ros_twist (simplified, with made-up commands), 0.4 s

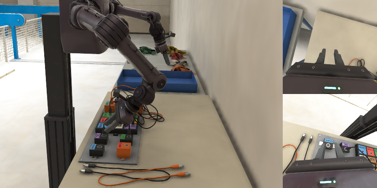R 187 -321 134, -70 9 -70, -20 93 32, 32. L 440 423 251, 37 6 -93, 17 -99 0, 28. Base. Camera 385 -1541 670, -5 95 -31, 100 6 2

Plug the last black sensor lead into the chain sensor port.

right_twist: {linear: {x: 0.001, y: -0.195, z: -0.131}, angular: {x: -0.73, y: 0.10, z: -0.58}}
right_gripper: {position: 0.032}
left_twist: {linear: {x: 0.000, y: -0.002, z: 0.001}, angular: {x: 0.00, y: 0.00, z: 0.00}}
left_gripper: {position: 0.028}
cmd_vel: {linear: {x: 0.000, y: 0.000}, angular: {z: 0.000}}
